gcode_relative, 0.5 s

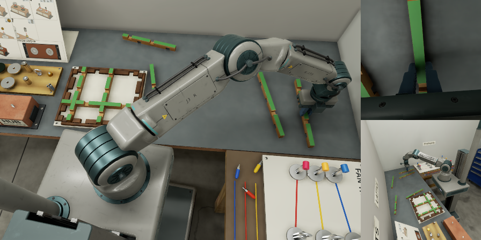R 435 -562 876, 0 0 -100, 17 -99 1, 14. Base. Camera -123 -218 1762, 45 10 -89, 19 -98 -2

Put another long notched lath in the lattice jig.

G91 G1 X0.4 Y11.9 Z40.5 A0.0 B0.0 C-0.2 S0.0
